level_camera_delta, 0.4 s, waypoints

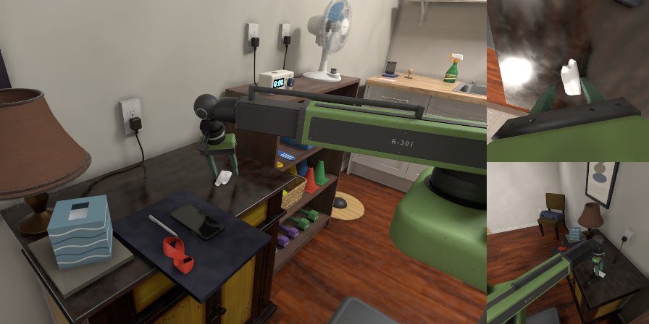R -40 485 890, 20 94 26, -97 17 14, 60. Camera 1358, 2 45 89, 100 -4 0

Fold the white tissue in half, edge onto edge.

R492487499521496511510
